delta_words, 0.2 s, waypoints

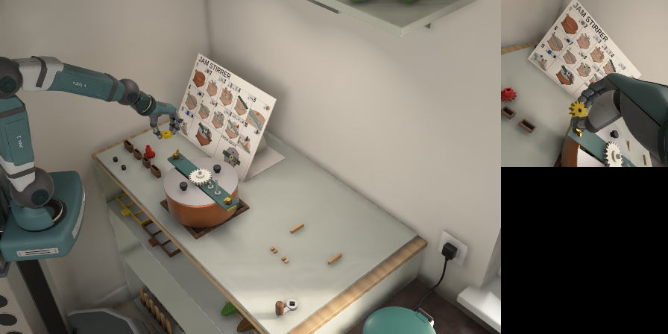R -308 1064 1468, 0 100 1, 77 -1 64, 31, tips 15 22 124, 24 70 126, 6 67 126. Base. Camera 1270, -2 64 77, 100 4 0

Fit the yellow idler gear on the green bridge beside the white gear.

R right 39 down 4 near 47 cw 8 close 15t501512498i499492498m500497499 B500500500
